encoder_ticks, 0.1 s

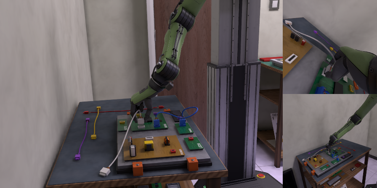R joints 1 38 47 -59 96, 267 -617 849, -10 -1 -100, -21 -98 3, 8, tips 14 31 124, 15 64 125, 7 45 63, -10 43 56. Torso joints 934. Base. Camera 1372 -864 1271, -94 22 -27, 24 97 -5
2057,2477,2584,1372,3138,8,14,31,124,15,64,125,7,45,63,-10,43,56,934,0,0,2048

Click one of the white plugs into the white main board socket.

2059,2476,2579,1375,3137,0,20,68,106,22,27,106,7,45,63,-10,43,56,934,0,0,2048
